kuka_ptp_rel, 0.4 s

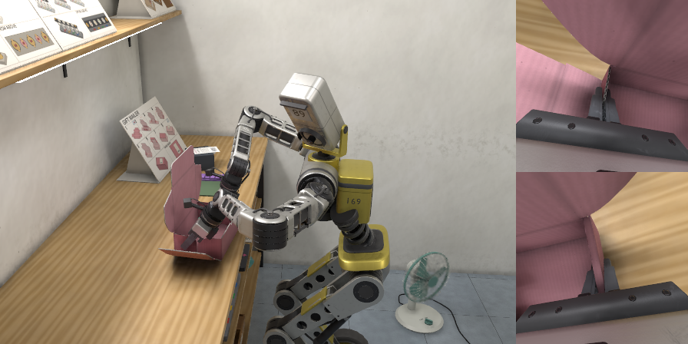R joints 112 5 -106 107 -96 76 104, 404 41 35, 41 -2 -91, -3 -100 0, 9. L joints 120 74 -122 134 -122 63 67, 439 270 43, 63 -2 -78, -3 -100 0, 2. Torso joints 230. Base. Camera -35 1635 863, 16 -91 -37, -98 -18 0

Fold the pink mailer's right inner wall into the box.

R: PTP_REL {A1 0.06, A2 0.11, A3 -0.01, A4 0.26, A5 -0.06, A6 -0.03, A7 0.18}
R: GRIP(6.0)
L: PTP_REL {A1 8.56, A2 -1.09, A3 7.11, A4 -4.49, A5 24.28, A6 11.52, A7 -11.71}
L: GRIP(49.7)
